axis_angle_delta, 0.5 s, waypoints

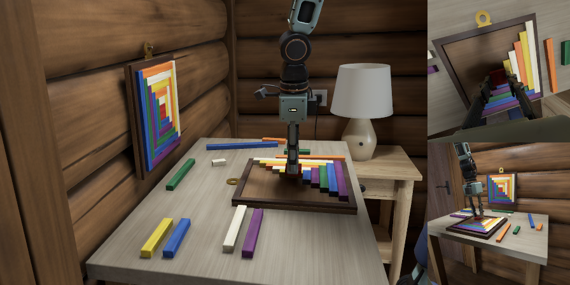R 407 -82 70, 0 -14 -99, 0 -99 14, 39. Base. Camera 375 802 403, 24 -92 -30, -97 -24 -5

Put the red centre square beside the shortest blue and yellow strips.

position: 0.0 0.1 -1.2; rotation: -0.50 0.87 0.06 0.1; gripper: 3.3
base: 0.0 0.0 0.0
